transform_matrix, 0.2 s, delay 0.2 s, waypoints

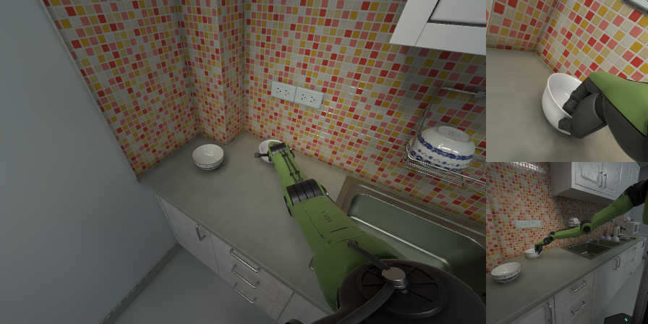R 693 -503 53, 23 -11 -97, 77 -59 24, 0, tips 16 41 123, 21 53 125, 5 52 124, -12 56 121. Base. Head -29 43. Camera 123 -40 702, 64 -35 -68, -48 -88 0
matrix: 0.594 0.772 0.226 0.693 0.803 -0.586 -0.107 -0.503 0.050 0.245 -0.968 0.053; gripper: 0.000; thumb: 0.016 0.041 0.123; index: 0.021 0.053 0.125; middle: 0.005 0.052 0.124; ring: -0.012 0.056 0.121
base: 0.000 0.000 0.000
head: -0.500 0.750

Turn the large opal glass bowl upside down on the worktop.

matrix: 0.596 0.770 0.227 0.689 0.801 -0.588 -0.110 -0.501 0.049 0.247 -0.968 0.078; thumb: 0.020 0.075 0.104; index: 0.020 0.035 0.115; middle: 0.005 0.043 0.119; ring: -0.012 0.054 0.120
base: 0.000 0.000 0.001
